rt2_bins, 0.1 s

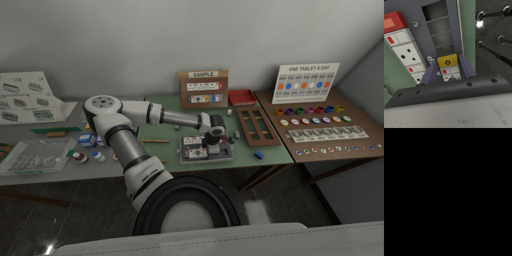R 544 -117 44, 0 1 -100, -100 -1 0, 52. Base. Head -4 53. Camera 244 -6 649, 61 -5 -79, -8 -100 0

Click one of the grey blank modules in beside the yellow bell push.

0 128 128 134 128 128 128 119 128 128 128 128 128
